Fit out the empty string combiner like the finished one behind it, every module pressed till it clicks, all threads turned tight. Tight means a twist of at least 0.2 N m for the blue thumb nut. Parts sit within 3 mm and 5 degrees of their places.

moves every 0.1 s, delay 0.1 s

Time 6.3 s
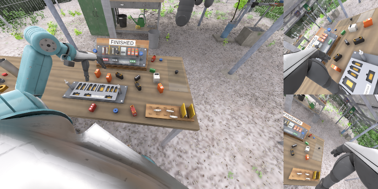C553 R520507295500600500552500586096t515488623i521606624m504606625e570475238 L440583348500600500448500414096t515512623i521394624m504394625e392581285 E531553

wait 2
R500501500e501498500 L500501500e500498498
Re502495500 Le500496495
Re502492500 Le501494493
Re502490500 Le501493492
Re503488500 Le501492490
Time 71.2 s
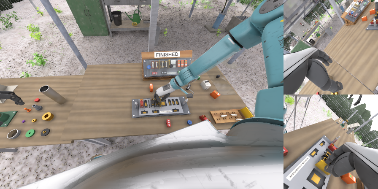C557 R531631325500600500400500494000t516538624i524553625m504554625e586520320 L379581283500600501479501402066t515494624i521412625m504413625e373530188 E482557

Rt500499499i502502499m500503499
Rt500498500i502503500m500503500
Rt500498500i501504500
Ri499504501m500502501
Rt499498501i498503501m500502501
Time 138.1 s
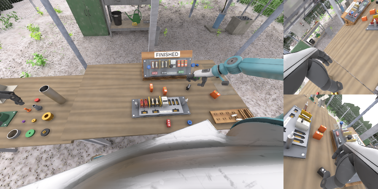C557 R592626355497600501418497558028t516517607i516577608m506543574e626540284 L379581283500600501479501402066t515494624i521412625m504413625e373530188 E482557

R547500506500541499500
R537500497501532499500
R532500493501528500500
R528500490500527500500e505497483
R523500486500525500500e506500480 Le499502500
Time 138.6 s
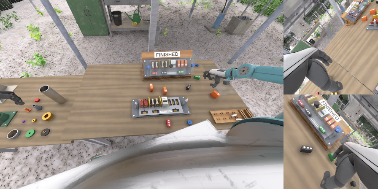C557 R616626357499600503475497597028t516517607i516577608m506543574e631538274 L379581283500600501479501402066t515494624i521412625m504413625e373530188 E482557

R520500482500523500500e505501478
R519499480500523500500e505502477 Le500499500
R520501477500525499500e504505475 Le500498500
R521500467500534499500e504509466 Le500497500
R523500453500544500500e501513459
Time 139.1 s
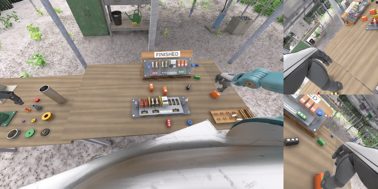C557 R628625347500600503519497598028t516517607i516577608m506543574e633538262 L379581283500600501479501402066t515494624i521412625m504413625e373530188 E482557

R523500445501549500500e499515460
R522502443500550499500e498511469
R522507444499550499500e497512477
R522513446499549500500
R517521455499540500500
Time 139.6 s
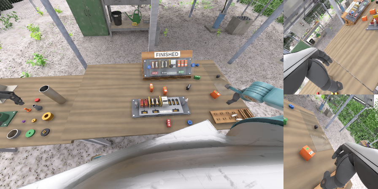C557 R640627320503600502587497550028t516517607i516577608m506543574e633545243 L379581283500600501479501402066t515494624i521412625m504413625e373529188 E482557

R513527467499529499500
R508525482499518499500
R504519493499509500500
R501510498
R500503499
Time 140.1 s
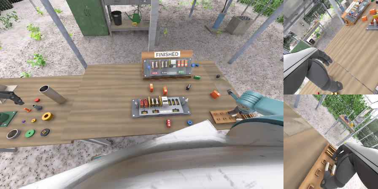C557 R645638305504600500600496504028t516517607i516577608m506543574e632550244 L379581283500600501479501402066t515494624i521412625m504413625e373529188 E482557

R500500499500500500500
R500500500
R500501500500499500500
R501505498500492500500e499501491
R502508495500485500500e499498487
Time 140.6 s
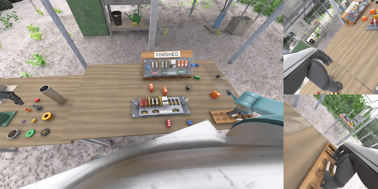C557 R645639305503600500600497504028t516517607i516577608m506543574e632550245 L379581283500600501479501402066t515494624i521412625m504413625e373529188 E482557

R502510496501488500500e502489500
R501510498501495500500e504485515
R500508500e503489519
R499505500e502492513
hold
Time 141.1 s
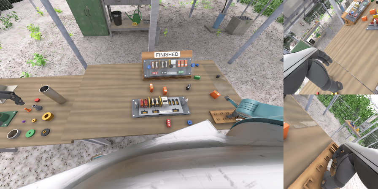C557 R646644303504600501598496519028t516517607i516577608m506543574e633546247 L379581283500600501479501402066t515494624i521412625m504413625e373530188 E482557

hold
hold
hold
Rt500505500i500495500
hold
Ri501495500
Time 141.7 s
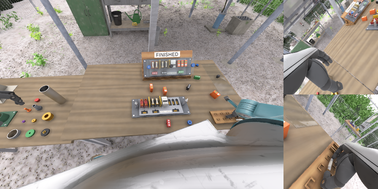C557 R646644303503600501598497519026t516518607i516576608m506543574e633545249 L379581283500600501479501402066t515494624i521412625m504413625e373530188 E482557

Rt500503500i500496500
Rt500498500i500499500
Rt500500499i500498499m500500499
Rt500502499i500496498m500500497
hold
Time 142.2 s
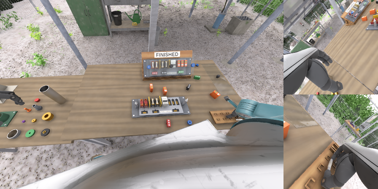C557 R646644303503600501598496519022t516520606i517571607m506543573e633545249 L379581283500600501479501402066t515494624i521412625m504413625e373530188 E482557

R500497500t501505499i501496499m500500497
R500491500i501496499m500500497e501493497
R498481501500499500500m500500497e502486496
R492468504500497500500t500504499i500495499m500500497e501479494 Le500500500
R479464511500493500500m500500497e500482495
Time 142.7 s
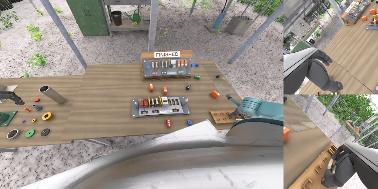C557 R645639304503600501598496520020t517522606i517571607m506543568e634543248 L379581283500600501479501402066t515494624i521412625m504413625e373530188 E482557

R462468521499488500500
R449477528499485500500m500500497
R443487531500483500500
R442496532500482500500
R441499532500482500500m500501499e494503553
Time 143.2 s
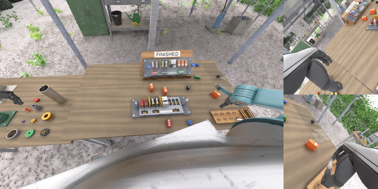C557 R622625316503600501590496543020t517522607i517571607m506543564e634537253 L379580282500600501479501402066t515494624i521412625m504413625e373530187 E482557

R441500532500483500500
R441501531500483501500
R441501531500483501500
R442500532500482501500
R441500530500482500500
